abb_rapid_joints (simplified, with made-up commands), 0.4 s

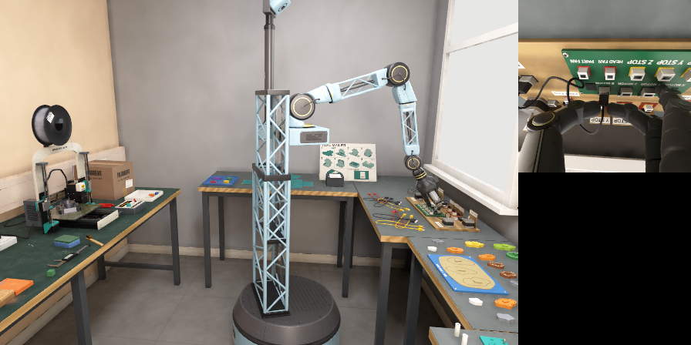R joints 10 67 -2 103 16 -23 -95, 783 -180 56, 50 -23 -84, 38 92 -2, 8, tips 0 -18 160, 30 95 176, 0 13 161, -30 94 176. Torso joints 738. Base. Camera -506 -1774 635, 19 96 -21, 98 -19 0
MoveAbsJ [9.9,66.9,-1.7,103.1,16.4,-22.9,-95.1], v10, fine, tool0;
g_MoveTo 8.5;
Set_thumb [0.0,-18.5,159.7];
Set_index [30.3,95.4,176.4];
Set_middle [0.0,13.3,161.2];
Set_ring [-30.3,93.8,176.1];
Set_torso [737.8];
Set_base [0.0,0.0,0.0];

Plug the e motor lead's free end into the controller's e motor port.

MoveAbsJ [9.9,68.4,-1.5,102.0,16.3,-22.9,-94.8], v30, fine, tool0;
g_MoveTo 0.0;
Set_thumb [0.0,2.6,145.7];
Set_index [30.3,95.0,176.6];
Set_middle [0.0,-17.7,139.2];
Set_ring [-30.3,93.9,176.0];
